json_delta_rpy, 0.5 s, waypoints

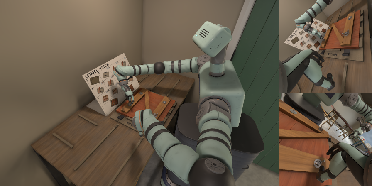R 532 9 79, 0 0 -100, -73 68 0, 25, tips 13 14 91, 13 67 92, 5 36 62. L 394 253 122, 0 0 -100, -64 77 0, 27, tips 13 -12 91, 13 -67 91, 6 -37 62. Base. Camera 250 709 713, 23 -76 -60, -95 -30 1

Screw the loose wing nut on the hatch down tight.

{"right": {"position": {"x": 0.0, "y": 0.0, "z": -30.1}, "rotation": {"roll": -0.4, "pitch": -0.1, "yaw": 6.2}, "grip": 0.22, "thumb": {"thumb_x": 1.0, "thumb_y": 3.4, "thumb_z": 0.0}, "index": {"index_x": 0.8, "index_y": -8.2, "index_z": -0.2}, "middle": {"middle_x": 1.0, "middle_y": 0.0, "middle_z": 0.0}}, "left": {"position": {"x": -0.1, "y": -0.1, "z": 0.1}, "grip": 0.33, "thumb": {"thumb_x": 0.8, "thumb_y": -0.1, "thumb_z": 0.2}, "index": {"index_x": 0.4, "index_y": -0.4, "index_z": -0.3}, "middle": {"middle_x": 0.0, "middle_y": 0.0, "middle_z": 0.1}}, "base": {"forward": -0.1, "left": 0.0, "turn_left": 0.0}}
